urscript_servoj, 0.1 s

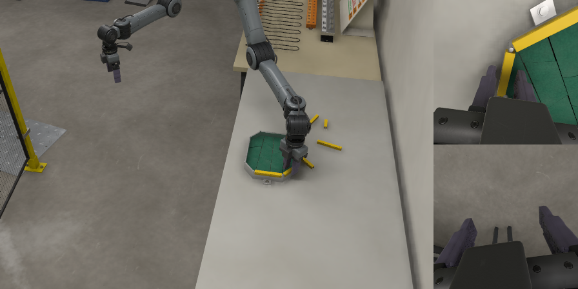R joints 13 -4 -17 79 -1 -92 18, 491 -101 59, 0 0 -100, 0 -100 0, 94. L joints 0 30 84 53 -23 -83 -49, 98 790 46, 0 0 -100, 24 -97 0, 29. Torso joints 603. Base. Camera 950 1812 1301, -35 -67 -66, -89 46 1
servoj([0.2306, -0.0735, -0.3012, 1.3707, -0.0114, -1.6123, 0.3213]) # right
rq_move(0) # right
servoj([-0.0009, 0.5280, 1.4738, 0.9272, -0.3929, -1.4407, -0.8592]) # left
rq_move(176) # left
set_torso([0.603])
set_base([0.000, 0.000, 0.0000])

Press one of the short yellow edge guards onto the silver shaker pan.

servoj([0.2293, -0.0725, -0.3006, 1.3722, -0.0117, -1.6129, 0.3208]) # right
servoj([-0.0022, 0.4806, 1.5186, 1.0379, -0.4399, -1.5092, -0.8737]) # left
set_base([0.000, 0.000, -0.0001])
